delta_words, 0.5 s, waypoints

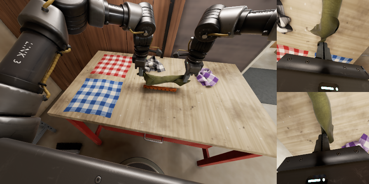R 258 402 422, 0 100 0, 18 0 98, 2. L 15 402 471, 0 100 0, -18 0 -98, 2. Base. Camera 1339, 0 77 64, 100 0 0

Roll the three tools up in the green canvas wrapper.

R left 2 up 15 away 2 tipaway 1 close 2 L right 3 up 15 away 1 tipaway 1 close 2 B500500500
